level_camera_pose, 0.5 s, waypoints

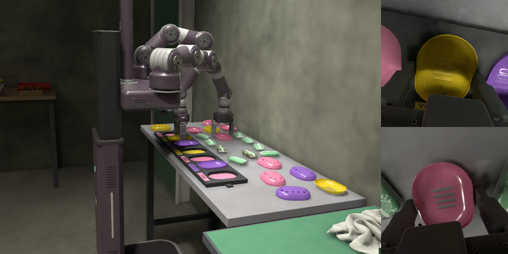R 183 498 1912, 0 100 0, 92 0 38, 93. L -42 492 1838, 0 100 -1, 33 -1 -94, 89. Base. Camera 520, 1 23 97, 100 -3 0
R546624728500600500592500538093 L489623710500600499533499406089 B500500500

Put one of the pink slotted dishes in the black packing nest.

R546621728500600500593500537081 L489623710500600500532500405093
